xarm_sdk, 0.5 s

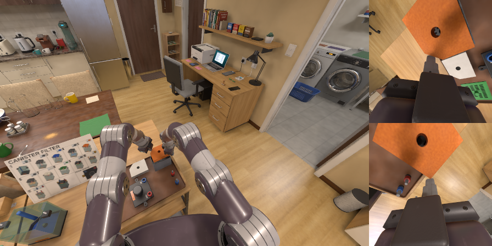R 565 -1 894, 15 -6 -99, 93 -32 16, 0. L 621 146 895, 31 -12 -94, -86 39 -33, 0. Base. Camera 26 -10 1687, 71 -10 -69, -14 -99 0
right.set_servo_cartesian([565.5, -1.3, 894.4, 170.6, 0.7, 70.8])
right.set_gripper_position(0)
left.set_servo_cartesian([620.8, 145.7, 895.0, -160.8, 1.1, -114.1])
left.set_gripper_position(0)
base.move(0.0, 0.0, 0.0)

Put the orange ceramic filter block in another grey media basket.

right.set_servo_cartesian([564.3, 1.8, 889.1, 170.9, -0.4, 71.1])
left.set_servo_cartesian([616.5, 142.3, 887.9, -161.2, 0.6, -114.5])
